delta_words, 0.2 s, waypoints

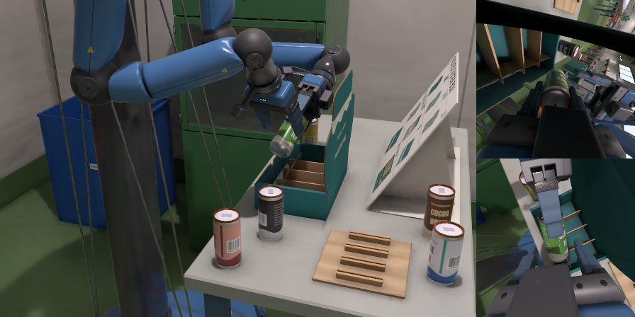R 88 423 1089, 30 86 41, 81 0 -58, 72. L 120 441 1131, -50 50 -70, -18 -86 -48, 50. Base. Camera 1447, -1 42 91, 100 2 0

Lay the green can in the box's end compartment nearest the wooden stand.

R right 6 down 16 away 8 tipaway 0 close 10 L right 0 tipaway 0 close 5 B500500500
